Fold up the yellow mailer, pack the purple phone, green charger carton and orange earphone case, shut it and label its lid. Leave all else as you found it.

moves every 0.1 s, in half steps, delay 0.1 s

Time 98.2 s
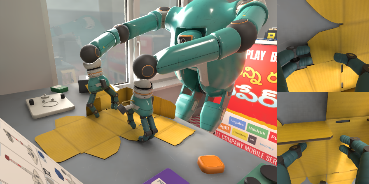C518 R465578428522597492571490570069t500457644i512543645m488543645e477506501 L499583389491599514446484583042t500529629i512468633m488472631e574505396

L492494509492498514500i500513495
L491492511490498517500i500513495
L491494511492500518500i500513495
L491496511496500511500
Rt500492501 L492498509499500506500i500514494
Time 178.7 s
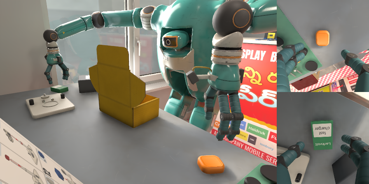C518 R386571510500600500553499585078t500452646i512547647m488547647e440491554 L545554352500600500498500600078t500548645i512453647m488453647e618486364

R500532500
R500524500
R500518500
hold
R500500500
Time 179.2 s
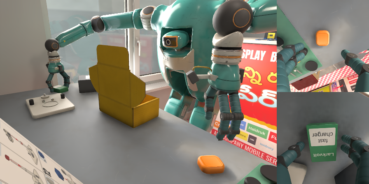C518 R385578510500600500553500585078t500452646i512547647m488547647e440494553 L545554352500600500498500600078t500548645i512453647m488453647e618486364

R500500500
hold
Rt500505500i500495500m500495500
hold
Rm500495500
Rt500504500i500495500m500495500
Rt500504500i500495500m500495500
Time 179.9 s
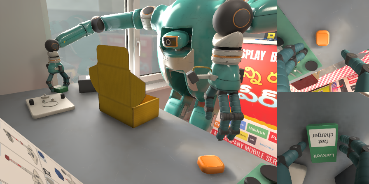C518 R385578510500600500553500585069t500456646i512542647m488542647e440494553 L545554352500600500498500600078t500548645i512453647m488453647e618486364

Rt500504500i500495500m500495500
Rt500505500i500495500m500495500
Rt500505500i500495500m500495500
Rt500505500i500495500m500495500
Rt500505500i500495500m500495500
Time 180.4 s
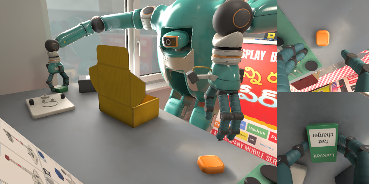C518 R385578510500600500553500585055t500463646i512535647m488535647e440494553 L545554352500600500498500600078t500548645i512453647m488453647e618486364

Rt500501500i500499500m500499500
Rt500504499i500498499m500498499
Rt500507499i500495499m500495499
Rt500508498i500494499m500494499
Rt500509498i500493499m500493499
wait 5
R501498498
hold
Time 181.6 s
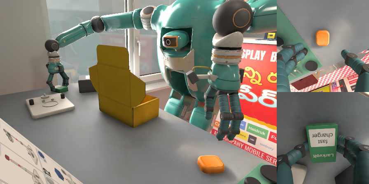C518 R386578510500600500553500585051t500466645i512534647m488534646e440494553 L545554352500600500498500600078t500548645i512453647m488453647e618486364

hold
hold
R500488500 Lt500497500i500502500m500502500
R500470500 Lt500493500i500505500m500505500
R500444500 Lt500498500i500501500m500502500
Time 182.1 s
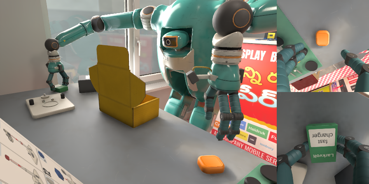C518 R386575509500600500553500585051t500466645i512534647m488534647e440492554 L545554352500600500498500600073t500545645i512455647m488454647e618486364

R501424498 Lt500501500i500501500
R508410493 Li500499500
R524410486
R549430471500504500500
R574456457500508500500
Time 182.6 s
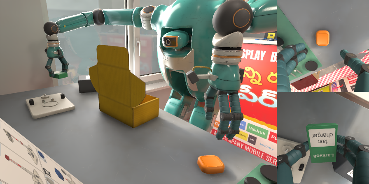C518 R392553506499600500554500584051t500466645i512534647m488534647e442481559 L545554352500600500498500600073t500546645i512455647m488455647e618486364

R584478452500508500500
R587488449500508500500
R588492447499508497500e499488495
R590492448499510497500
R589492450500510500500
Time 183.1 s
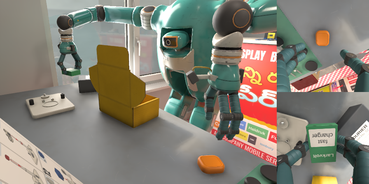C518 R416550492500600500561500580051t500466645i512534647m488534647e443478560 L545554352500600500498500600073t500546645i512455647m488455647e618486363

R588492447500508500500
R587494449498508499500
R588494447498508499500
R588492447500508500500
R588492447500508500500
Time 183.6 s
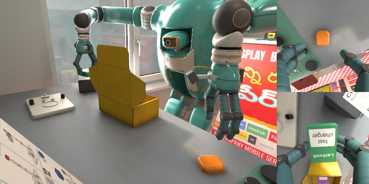C518 R441548478499600500567500575051t500466645i512534647m488534646e439480552 L545554352500600500498500600073t500546645i512455647m488455647e618486363

R588492447500508500500e486510441
R588492447500508500500e487510430
R586496444500508500500e490514422
R582500439499508497500
R575504430
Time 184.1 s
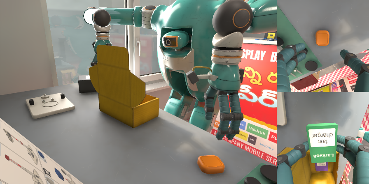C518 R465546462500600500572500569051t500466645i512534647m488534647e437484531 L545554352500600500498500600073t500546645i512455647m488455647e618486364

R568512426500502500500
R566516423
R563516419
R561516420e531516400
R561516420e536512403
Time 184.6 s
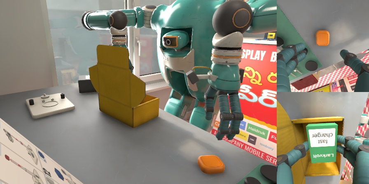C518 R483550441500600501573499569051t500466645i512534647m488534647e442491502 L545554352500600500498500600073t500546645i512455647m488455647e618486364

R561518420e543514407
R558516425
R533508455497500501500
R513504486
R500500500
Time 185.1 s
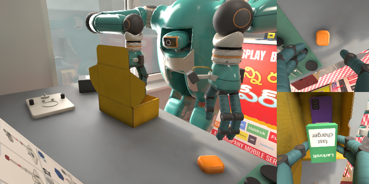C518 R495554426500600500573500569051t500466645i512534647m488534647e450493485 L545554352500600500498500600073t500546645i512455647m488455647e618486363

hold
hold
hold
R500530500
R503560499500498500500
R504572500
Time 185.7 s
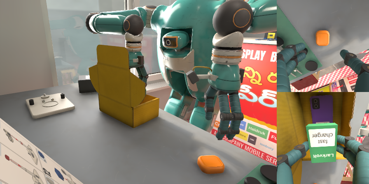C518 R495558426500600500573500569051t500466645i512534647m488534647e451497486 L545554352500600500498500600073t500546645i512455647m488455647e618486364

R500566500
R500554500
R500540500
R500528500
R502520501
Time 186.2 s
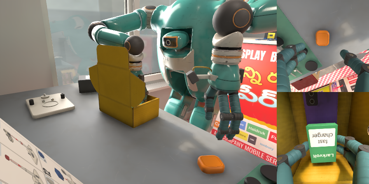C518 R495573425500600500572500569051t500466645i512534647m488534647e452505486 L545554352500600500498500600073t500546645i512455647m488455647e618486364

R500510500
R500504500
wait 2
Rt500504500i500496500m500496500
Rt500501500i500500501m500500501
Rt500499500i500502500m500502500
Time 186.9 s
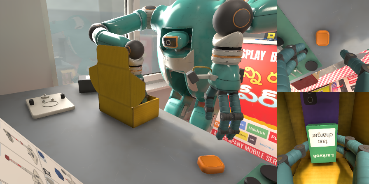C518 R495575426500600500572500569052t500465645i512534647m488534647e453506486 L545554352500600500498500600073t500546645i512455647m488455647e618486364

Rt500498500i500503500m500503500
Rt500496500i500504500m500504500
Rt500494500i500505500m500505500
hold
hold
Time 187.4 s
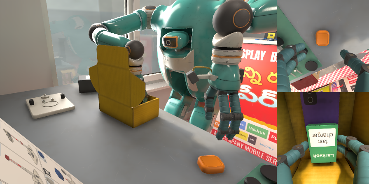C518 R495575426500600500572500569062t500460645i512539647m488539647e453506486 L545554352500600500498500600073t500546645i512455647m488455647e618486363

Rt500499500
Rm500501500
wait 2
R500488500
R500474500
R498454499
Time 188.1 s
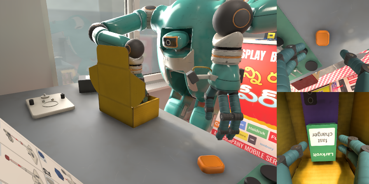C518 R495573426500600500572500569065t500458645i512540647m488540647e452504486 L545554352500600500498500600073t500546645i512455647m488455647e618486363

R499436502
R493418508
R484410519
R469422537502496501500
R454440554502486501500
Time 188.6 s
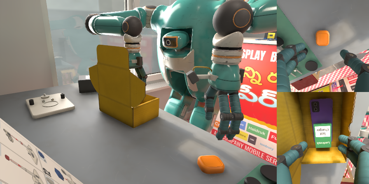C518 R491552430500600500571500570065t500458645i512540647m488541647e447493490 L545554352500600500498500600073t500546645i512455647m488455647e618486364

R442458568501464498500
R438474575502444497500
R437484577503434499500
R438488570501432498500 L500506500
R443488562499430497500 L501544498500496500500
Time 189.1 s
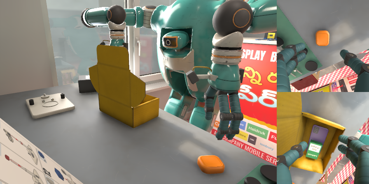C518 R474544450500600500529500596065t500458645i512540647m488541647e438486515 L545554352500600500498500600073t500546645i512455647m488455647e618486364

R449488551497430498500 L501586498500494500500
R459488539494432499500e495480571 L500598500500496500500
R466488531490432497500 L500590500500496500500
R471490527489430496500 L500568500
R470492524489430496500 L502544501
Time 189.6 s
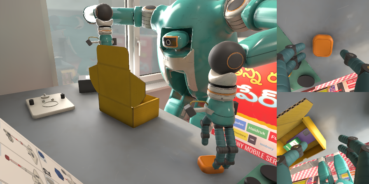C518 R463541460504600492464508593065t500458645i512540647m488541647e437482535 L545577352500600500494500600073t500546645i512455647m488455647e615497364

R467490520489432496500 L500528500
R467488518489432496500 L500522500
R471488513487432499500 L500512500
R474490508481434501500
R478492506476436502500
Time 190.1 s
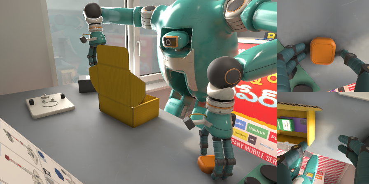C518 R455537465512598484416519551065t500458645i512540647m488541647e439481548 L545581352500600500494500600073t500546645i512455647m488455646e615499364

R483494506472438505500
R485494503469436505500e514490547
R484494500468436507500
R484494500469438505500
R483496502469438505500
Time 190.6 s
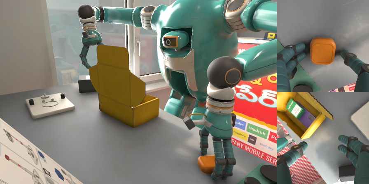C518 R451535465521592466402519490065t500458645i512540647m488541647e442480559 L545581352500600500494500600074t500546645i512455647m488455647e615499364

R482494499471438506500
R483494497469438505500
R483494497469438505500
R483494497471442506500
R490496497482464503500
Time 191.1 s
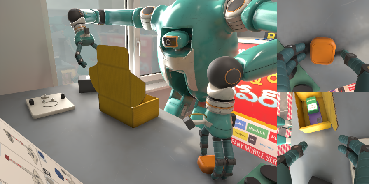C518 R446533464538583458424502435065t500458645i512540647m488541647e443484561 L545581352500600500494500600074t500546645i512455647m488455647e615499364

R498500499495486501500
R500500500
hold
Lt500496500i500504500m500504500
Lt500495500i500505500m500505500
Lt500495500i500505500m500505500
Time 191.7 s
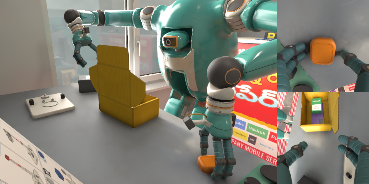C518 R446533464540582459428500431065t500458645i512540647m488541647e442485560 L545581352500600500494500600069t500543645i512457647m488457646e615499364

Lt500495500i500505500m500505500
Lt500495500i500505500m500505500
Lt500495500i500505500m500505500
Lt500495500i500505500m500505500
Lt500495500i500505500m500505500
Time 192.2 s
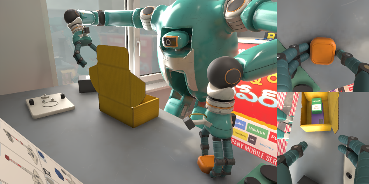C518 R446533464540582459428500431065t500458645i512540647m488541647e442485560 L545581352500600500494500600055t500536645i512463647m488464647e615499364

Lt500495500i500505500m500505500
Lt500495500i500505500m500505500
Lt500500499i500505500m500501500
L500502500t500496499i500503499m500503499
Lt500491498i500505499m500506499
Lt500487498i500508499m500508499
Li500508499
Li500509499m500509499
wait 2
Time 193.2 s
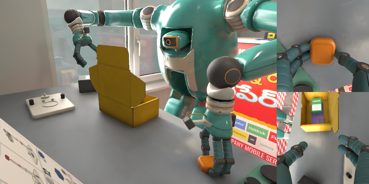C518 R446533464540582459428500431065t500458645i512540647m488541647e442485560 L545581352500600500494500600047t500531645i512467647m488467646e615499364

Rt500508500i500492500m500492500 L500488500
Rt500512500i500488500m500488500 L500472500
Rt500512500i500488500m500488500 L498446499
Rt500512500i500488500m500488500 L499426502
Rt500504499i500496499m500496499 L496410507
Rt500513496i500489497m500489497 L492408518500504500500
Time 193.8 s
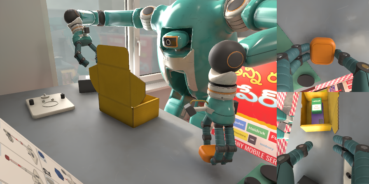C518 R446533464540582459428500431036t500473646i512526647m488526647e442485560 L545568352500600500493500600047t500531645i512467647m488467647e617492363

Rt500502500i500498500m500498500 L479422544500518500500
Rt500510498i500492499m500492499 L467446569500534500500
Rt500498502i500501501m500501501 L461468584501540498500
Rt500505499i500495499m500496499 L458484589501540498500
Rt500496502i500503501m500502501 L456490592502540501500
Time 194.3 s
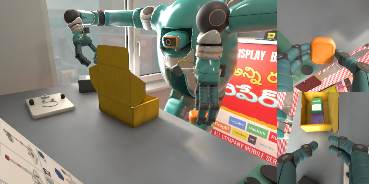C518 R446533464540582459428500431022t500480644i512520646m488520646e442485560 L538552368500600500519500598047t500531645i512467647m488467647e610490362

Rm500502501 L456490592502538501500
Ri500503501 L457490590500538500500
L456490592500540500500e419514499
Rt500499500 L456488592501540498500
L454490591501540498500
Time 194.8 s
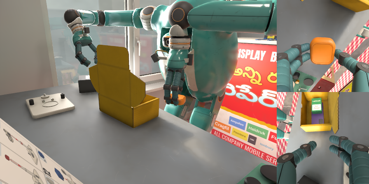C518 R446533464540582459428500431027t500478646i512522647m488521647e442485560 L525549394500600500554500584047t500531645i512467647m488467647e590495361

L449496588502534501500
L442500584502526501500
L433506579500514500500
L429510570500504500500
L426514568
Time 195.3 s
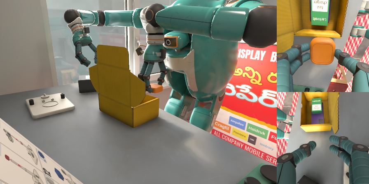C518 R446533464540582459428500431027t500477646i512522647m488521647e442485560 L509549417501600500572500569047t500531645i512467647m488467647e562500369

L424516567
L424516567
L423516564
L423516564
L430516561
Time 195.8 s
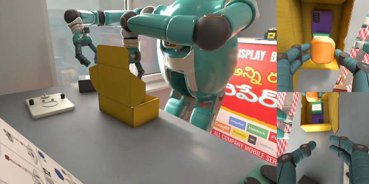C518 R446533464540582459428500431027t500477646i512522647m488521647e442485560 L488554435501600500572499569047t500531645i512467647m488467647e540503386

L457510538
L486502513
hold
hold
L501532498
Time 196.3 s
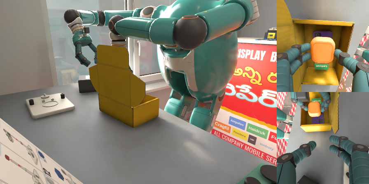C518 R446533464540582459428500431027t500477646i512522647m488521647e442485560 L481555442500600500572500569047t500531645i512467647m488467647e535503391

L501564498
L503578499
L500570500
L500556500
L500542500
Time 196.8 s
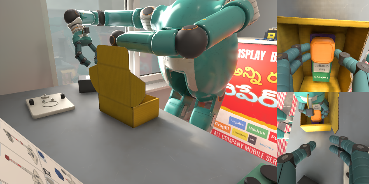C518 R446533464540582459428500431027t500477646i512522647m488521647e442485560 L481572442500600501572499569047t500531645i512467647m488467647e537511393

L500530500
L500522500
L500512500
hold
hold
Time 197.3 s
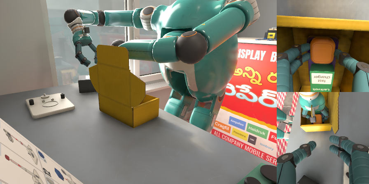C518 R446533464540582459428500431027t500477646i512522647m488521647e442485560 L481578442500600500572500569047t500531645i512467647m488467647e537513393

hold
Lt500492498i500507499m500507499
Lt500497500i500502500m500502500
Lt500501500i500499500m500499500
Lt500502500i500498500m500498500
Lt500503500i500497500m500497500
Lt500504500i500496500m500496500
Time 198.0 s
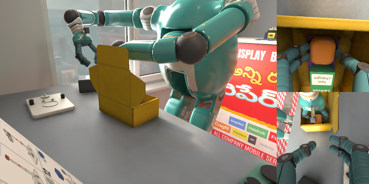C518 R446533464540582459428500431027t500477646i512522647m488521647e442485560 L481578442500600500572500569052t500534646i512465647m488465646e537514393

Lt500506500i500493500m500493500
Li500493500m500493500
Li500496500m500496500
Lt500502500i500501500m500501500
Lt500502500
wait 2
